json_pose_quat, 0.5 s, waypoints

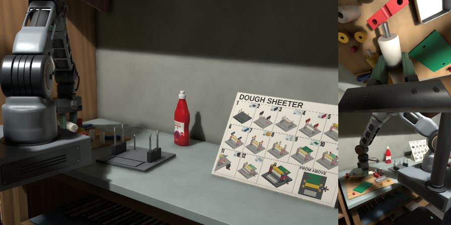R 420 322 61, 0 0 -100, -98 21 0, 29. Base. Camera -605 -1067 483, 74 64 -22, 66 -75 0
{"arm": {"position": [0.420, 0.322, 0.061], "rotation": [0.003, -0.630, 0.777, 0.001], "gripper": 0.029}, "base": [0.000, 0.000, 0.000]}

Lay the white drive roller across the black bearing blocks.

{"arm": {"position": [0.421, 0.246, 0.086], "rotation": [0.002, -0.379, 0.926, 0.001], "gripper": 0.018}}
